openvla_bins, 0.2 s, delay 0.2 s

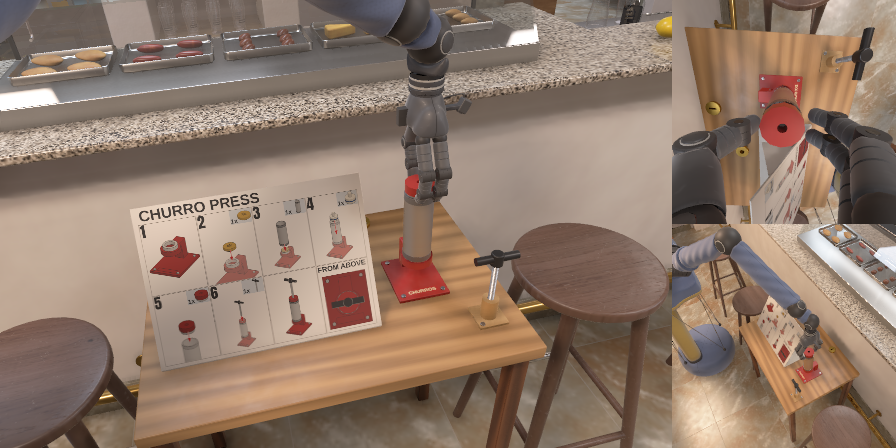R 160 -79 985, 4 82 57, 21 55 -81, 60, tips 0 -42 177, 15 41 178, -15 41 178. Base. Camera 758, -5 -82 -57

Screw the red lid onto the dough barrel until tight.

128 128 127 125 71 88 100 128 128 128 128 128 128 128 128 128 128 128 128
